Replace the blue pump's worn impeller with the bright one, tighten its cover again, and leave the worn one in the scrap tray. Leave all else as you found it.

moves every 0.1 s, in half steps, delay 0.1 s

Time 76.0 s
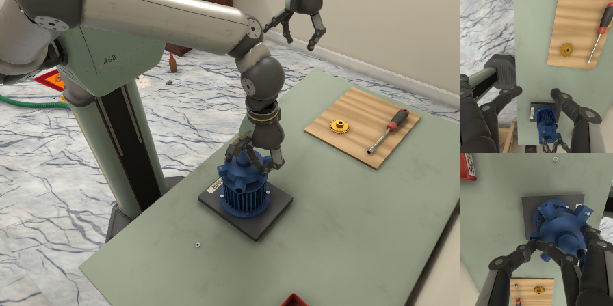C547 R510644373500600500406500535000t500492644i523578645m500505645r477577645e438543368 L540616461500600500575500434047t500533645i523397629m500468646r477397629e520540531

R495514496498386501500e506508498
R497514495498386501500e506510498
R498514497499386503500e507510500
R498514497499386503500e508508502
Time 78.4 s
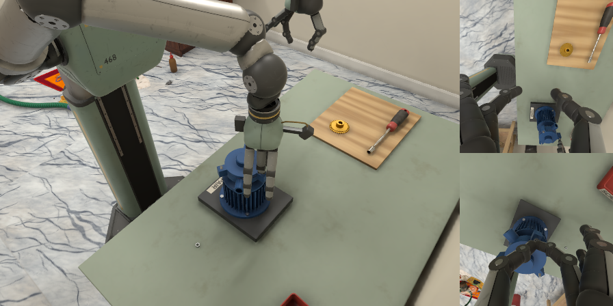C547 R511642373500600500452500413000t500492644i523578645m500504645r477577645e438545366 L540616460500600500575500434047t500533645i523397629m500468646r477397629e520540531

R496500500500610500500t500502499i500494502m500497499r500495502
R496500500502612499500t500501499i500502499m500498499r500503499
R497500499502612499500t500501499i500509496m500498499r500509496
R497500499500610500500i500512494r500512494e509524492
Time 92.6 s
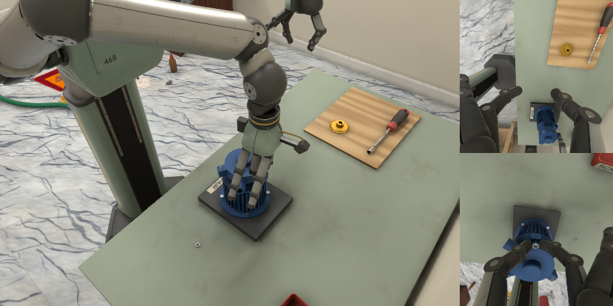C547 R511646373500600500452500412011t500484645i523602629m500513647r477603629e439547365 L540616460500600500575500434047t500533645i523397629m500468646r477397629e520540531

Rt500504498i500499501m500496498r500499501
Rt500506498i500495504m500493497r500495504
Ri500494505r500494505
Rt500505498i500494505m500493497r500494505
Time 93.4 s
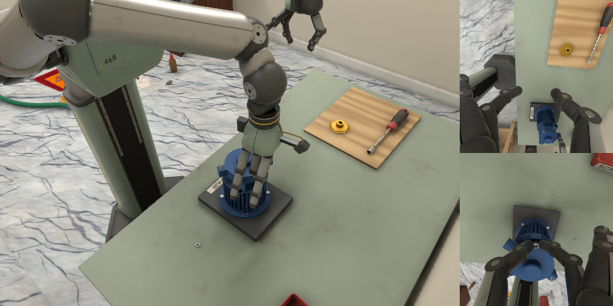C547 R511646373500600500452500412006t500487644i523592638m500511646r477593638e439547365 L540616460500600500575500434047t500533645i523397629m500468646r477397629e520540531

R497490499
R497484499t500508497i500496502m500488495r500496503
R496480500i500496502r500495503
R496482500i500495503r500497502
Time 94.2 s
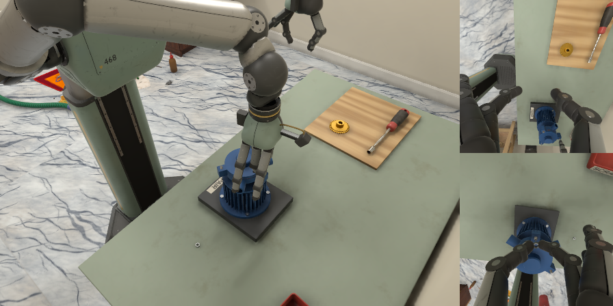C547 R511641373500600500452500412005t500487644i523582644m500510646r477585642e438545366 L540616460500600500575500434047t500533645i523397629m500468646r477397629e520540531

Rr500494503
hold
R490492495500504500500
R477482486500512500500i500499500r500498501
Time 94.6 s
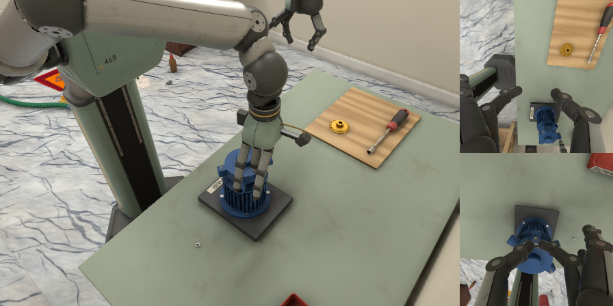C547 R510641372500600500451500413005t500487644i523581644m500510646r477579645e437544366 L540616460500600500575500434047t500533645i523397629m500468646r477397629e520540531

R456480472499524498500
R429488453499540498500
R409496440502550499500i500497501
R401498435503556501500
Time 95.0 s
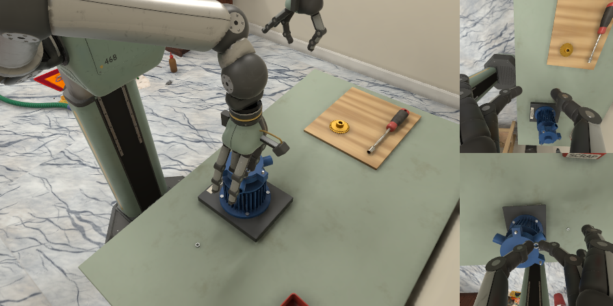C547 R494638362501600500426500433005t500487644i523579645m500510646r477578645e425542355 L540616460500600500575500434047t500533645i523397629m500468646r477397629e520540531

R401498435501558502500
R401500435500558500500
R402500437500556500500e410506453
R398498435501558502500
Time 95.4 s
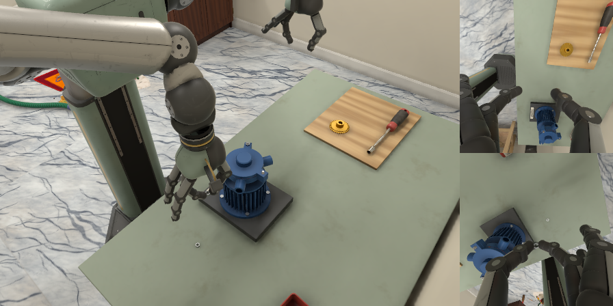C547 R473638348501600500404501471005t500487644i523578645m500510646r477578645e404544342 L540616460500600500575500434047t500533645i523397629m500468646r477397629e520540531

R406512439501554502500
R417540444500548500500
R439572461498534501500
R471596481498516501500
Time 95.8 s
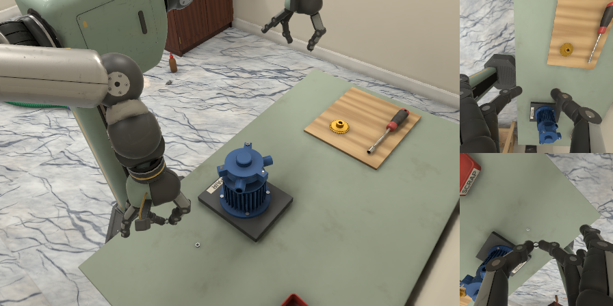C547 R459646338501600500400501500005t500487644i523578645m500510646r477578645e388551334 L540616460500600500575500434047t500533645i523397629m500468646r477397629e520540531

R492612495e520570473
R499616503
R499608503500500500500e526570481
R498596501e520574483
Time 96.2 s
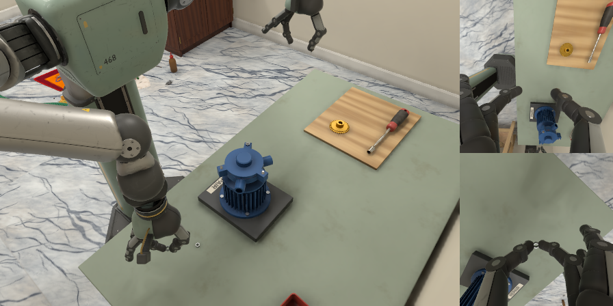C547 R458671337499600500400499502005t500487644i523578645m500510646r477578645e393565329 L541616460500600500575500434047t500533645i523397629m500468646r477397629e520540531

R497576502
R497552502
R498530501
R498518501
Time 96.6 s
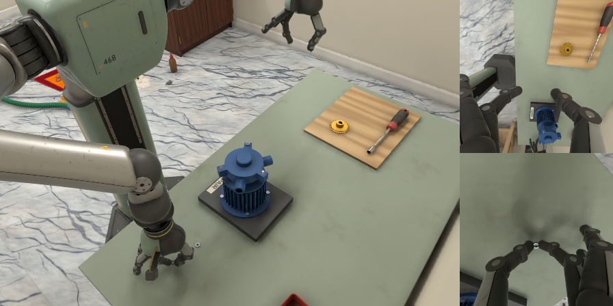C547 R458684337500600500400500502005t500487644i523578645m500510646r477578645e395574327 L540616460500600500575500434047t500533645i523397629m500468646r477397629e520540531

R498512501
hold
hold
Rt500505498m500491496
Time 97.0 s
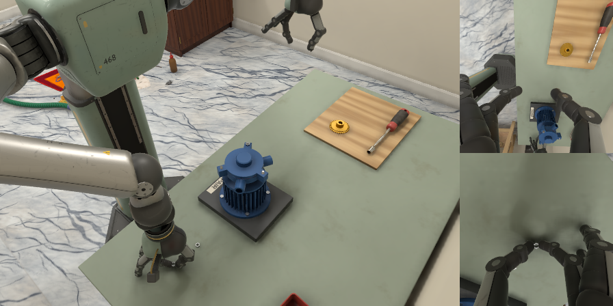C547 R458685337500600500400500502005t500488644i523578645m500511646r477578645e395575327 L540616460500600500575500434047t500533645i523397629m500468646r477397629e520540531

Rt500502500m500497499
Rt500499500m500501500
hold
Rt500498500
Rm500501500
Rt500496500m500503500
Rt500492500i500508496m500507500r500508496
Rt500491501i500516491m500509501r500514492
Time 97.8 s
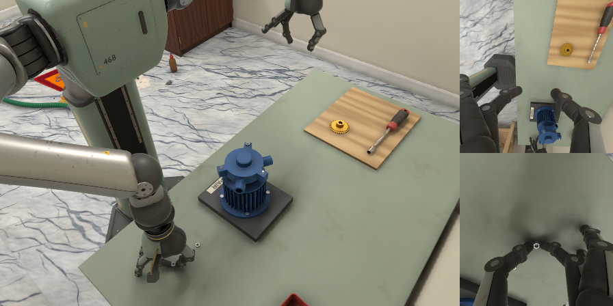C547 R458685337500600500400500502009t500486644i523578645m500513646r477578645e395575327 L540616460500600500575500434047t500533645i523397629m500468646r477397629e520540531

Rt500490501i500517490m500509501r500517489
Rt500492501i500516490m500508501r500513491
Rt500493501i500510492m500506501r500511492
Rt500498501i500508494m500501501r500509493
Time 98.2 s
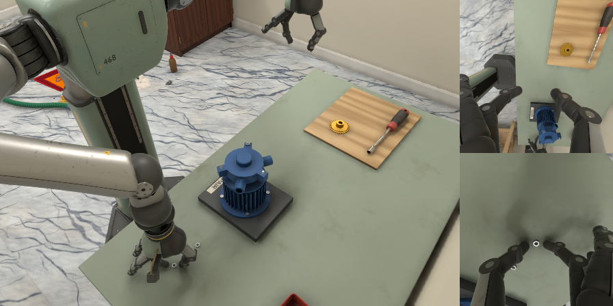C547 R458685337500600500400500502025t500478644i523597634m500520646r477595635e395575327 L540616460500600500575500434047t500533645i523397629m500468646r477397629e520540531

Rt500508498i500502499m500488496r500503498
Rt500519493i500496504m500472488r500496503
R497498499t500528488m500462479r500494505
R498476501t500520492i500492506m500476488r500494505
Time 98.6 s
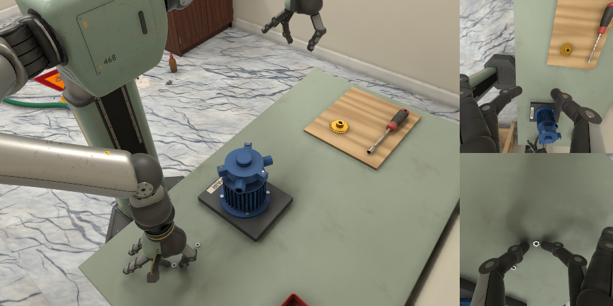C547 R458685337500600500400500502000t500487641i523599633m500503640r477598633e395575327 L540616460500600500575500434047t500533645i523397629m500468646r477397629e520540531

R498450501500504500500t500512496i500493505m500488496r500493505
R498424501500514500500t500493504i500507494m500513508r500507494
R497404502500526500500t500496504m500509507
R498390501500532500500t500499503i500512490m500505506e480448510
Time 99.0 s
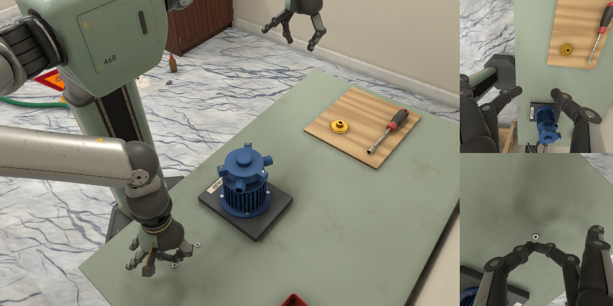C547 R458670337500600500401500512003t500486643i523596635m500508644r477599632e391569327 L540616460500600500575500434047t500533645i523397629m500468646r477397629e520540531

R499382503500536500500e484442515
R503380505500542500500t500504500m500496500e489430524
R508386512501550502500t500505500m500495500e500420533
R514420522501554502500t500505500e514438529
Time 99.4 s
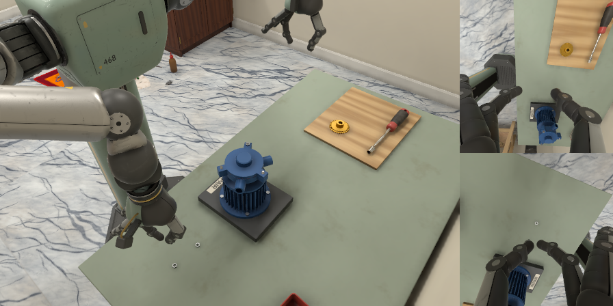C547 R458648338501600500408501538001t500488645i523599632m500507647r477602629e388554332 L540616460500600500575500434047t500533645i523397629m500468646r477397629e520540531

R512466519500534500500t500505500e514472515
Rt500502499m500495498
Rt500509496i500501499m500485493r500497503
Rt500504498i500497502m500493497r500494505
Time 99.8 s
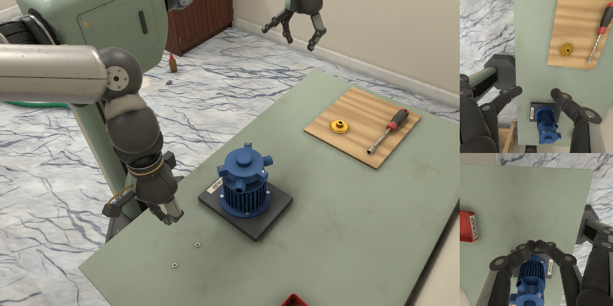C547 R460641341500600499417500556000t500491645i523599632m500505647r477602629e389550334 L540616460500600500575500434047t500533645i523397629m500468646r477397629e520540531

Ri500497502r500494505
Rt500503499r500494505
R497500499500496500500r500494505
R492504491500484500500m500495497r500495504
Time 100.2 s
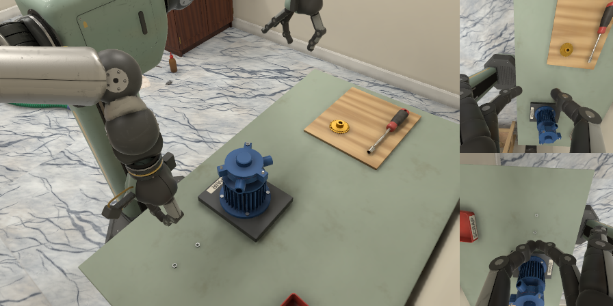C547 R460641340500600500417500555000t500491645i523592638m500505647r477596635e389550334 L540616460500600500575500434047t500533645i523397629m500468646r477397629e520540531

R490504492r500498501
R509486518500530500500t500503498r500501499
R533472548500576500500m500495498r500501499e539474520
R546480563500598500500t500502499r500498501e554474525
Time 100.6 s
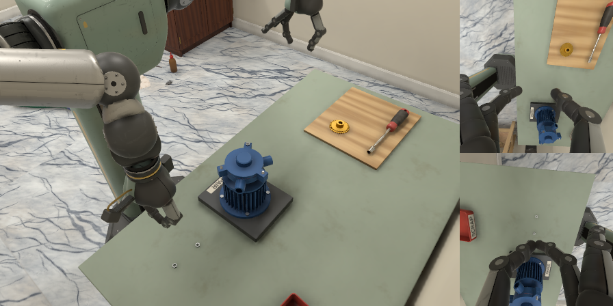C547 R461640342500600500423500564000t500491645i523591638m500505647r477593637e392548336 L540616460500600500575500434047t500533645i523397629m500468646r477397629e520540531

R552492569502604499500t500502499e560492519
R549498568502602499500m500495498e562494522
R547500565502602499500e562490527
R547498565501602497500m500496498e561498525
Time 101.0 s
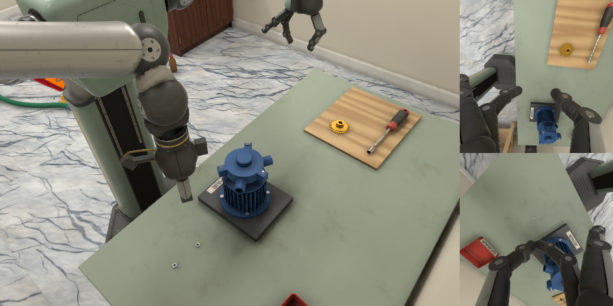C547 R472638356499600500489500599000t500491645i523591638m500505647r477591638e405545341 L540616460500600500575500434047t500533645i523397629m500468646r477397629e520540531

R549498568501604497500e564494533
R548500567502602499500e562498534
R548498567502604499500e563508531
R547500565502602499500e560502538
